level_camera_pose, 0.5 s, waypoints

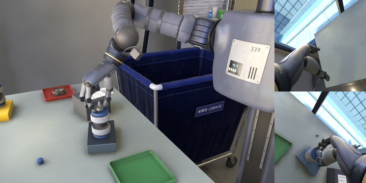R -119 322 655, 0 100 0, -89 0 -46, 27, tips 8 25 124, 25 67 125, 5 67 124, -10 43 56, -22 42 51. L 220 236 212, 0 100 0, 85 0 52, 96, tips 15 12 123, 21 -106 124, 4 -106 125, -13 -107 122, -28 -104 102. Base. Camera 465, 0 39 92, 100 1 0
R470581414500600500411500454027t500500500i500500500m500500500r500500500l500500500 L555559303500600500585500552096t500500500i500500500m500500500r500500500l500500500 B500500500

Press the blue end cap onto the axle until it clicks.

R470579414500600500411500454037t506496500i499506500m501506501r500498507l500497508
